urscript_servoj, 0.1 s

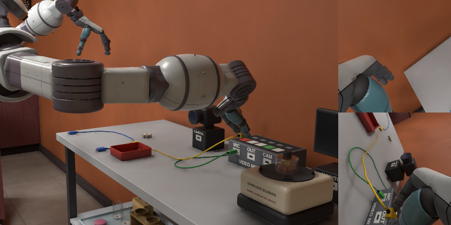R joints 130 100 -101 89 132 -56 -108, 604 -722 153, 57 -14 -81, 32 95 6, 7, tips 21 37 153, 25 74 155, 9 56 78. L joints 125 53 -63 124 76 -98 52, 632 171 377, 3 9 -100, -98 21 -1, 119, tips 21 14 152, 30 -130 154, 6 -130 154. Torso joints 402. Base. Camera -453 -1498 462, 67 71 -19, 73 -69 0
servoj([2.2748, 1.7489, -1.7645, 1.5554, 2.2973, -0.9829, -1.8785]) # right
rq_move(240) # right
set_thumb([0.021, 0.037, 0.153]) # right
set_index([0.025, 0.074, 0.155]) # right
set_middle([0.009, 0.056, 0.078]) # right
servoj([2.1883, 0.9246, -1.0947, 2.1600, 1.3232, -1.7114, 0.9130]) # left
rq_move(0) # left
set_thumb([0.021, 0.014, 0.152]) # left
set_index([0.030, -0.130, 0.154]) # left
set_middle([0.006, -0.130, 0.154]) # left
set_torso([0.402])
set_base([0.000, 0.000, 0.0000])

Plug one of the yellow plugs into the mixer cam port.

servoj([2.2670, 1.7309, -1.8559, 1.4658, 2.4557, -1.0067, -2.1857]) # right
rq_move(255) # right
set_thumb([0.024, 0.047, 0.150]) # right
set_index([0.026, 0.065, 0.152]) # right
servoj([2.1879, 0.9260, -1.0944, 2.1601, 1.3240, -1.7111, 0.9119]) # left
set_base([0.000, 0.000, -0.0001])
